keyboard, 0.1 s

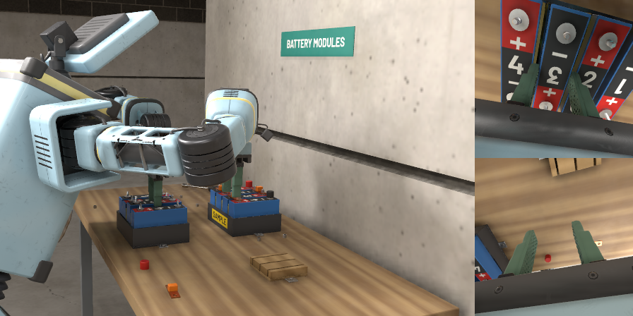R -6 299 1267, -1 100 -1, 42 -1 -91, 48. L -221 385 1480, -1 100 0, -42 0 91, 40. Base. Camera 495, 0 17 98, 100 -3 0

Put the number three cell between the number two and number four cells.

L> f2 x40
